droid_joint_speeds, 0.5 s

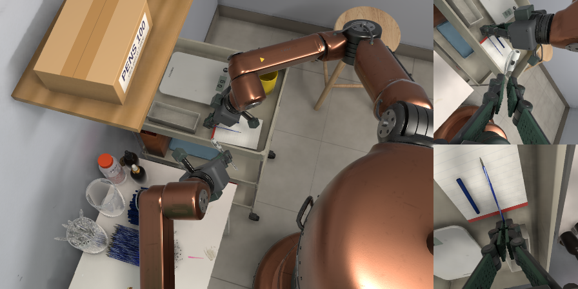R joints 20 64 -20 116 -130 77 -141, 533 -329 807, 44 0 -90, 0 100 0, 2. L joints 62 27 -47 102 -98 71 20, 436 -165 971, -8 -68 -73, -78 -41 47, 7. Torso joints 365. Camera 314 209 1976, 14 -37 -92, -96 -28 -3

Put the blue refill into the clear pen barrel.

[-0.01, 0.06, 0.31, 0.01, 0.36, -0.06, 0.05, 1.00, 0.11, -0.18, -0.02, -0.56, 0.42, 0.32, 0.01, 1.00, 0.000]
